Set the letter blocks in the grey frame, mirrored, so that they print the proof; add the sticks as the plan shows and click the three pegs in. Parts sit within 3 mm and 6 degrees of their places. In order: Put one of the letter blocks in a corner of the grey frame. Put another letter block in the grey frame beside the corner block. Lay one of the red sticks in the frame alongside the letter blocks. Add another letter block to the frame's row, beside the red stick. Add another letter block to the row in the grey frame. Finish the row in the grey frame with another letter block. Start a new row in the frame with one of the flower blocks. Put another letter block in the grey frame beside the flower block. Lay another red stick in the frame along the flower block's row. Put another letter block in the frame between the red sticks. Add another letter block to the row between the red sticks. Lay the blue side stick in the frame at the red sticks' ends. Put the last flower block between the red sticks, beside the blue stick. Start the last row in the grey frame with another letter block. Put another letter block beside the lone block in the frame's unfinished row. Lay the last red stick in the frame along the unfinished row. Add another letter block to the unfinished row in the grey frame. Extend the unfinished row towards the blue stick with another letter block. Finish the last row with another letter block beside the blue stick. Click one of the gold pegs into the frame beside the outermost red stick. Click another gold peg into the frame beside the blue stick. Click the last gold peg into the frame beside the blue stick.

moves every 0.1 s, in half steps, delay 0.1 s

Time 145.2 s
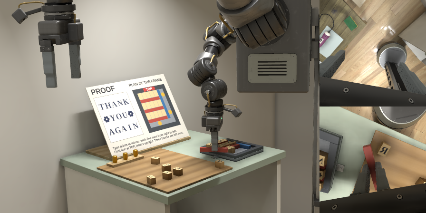C512 R548641720500600500493500400013e568541774 L447545534500600499526501596110e502461506

R579500591500418500500
R575504588500422500500
R570510580500428500500
R556518564502440500500
R542520548502454500500
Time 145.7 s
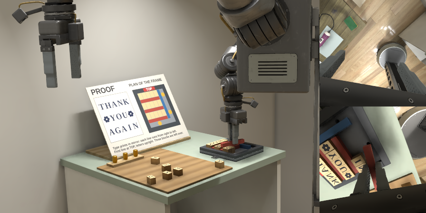C512 R567642742500600500556500417013e599530778 L447545534500600499526501596110e502461506

R523514525500474500500
hold
hold
hold
hold
hold
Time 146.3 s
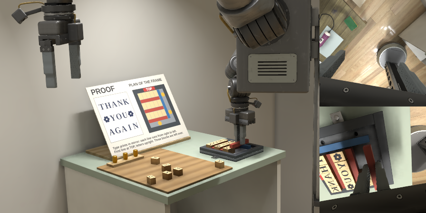C512 R571645746500600500568500427013e603529778 L447545534500600499526501596110e502461506

R498500498
hold
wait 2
R500502500
R500504500
R500508500
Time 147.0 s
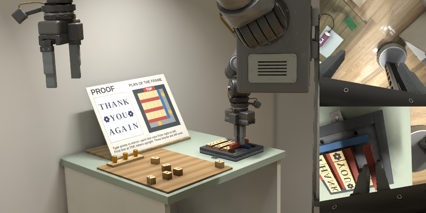C512 R571645746500600500568500427013e602530778 L447545534500600499526501596110e502461506

R500510500
R502512500
R502512500
R500512500
R500512500
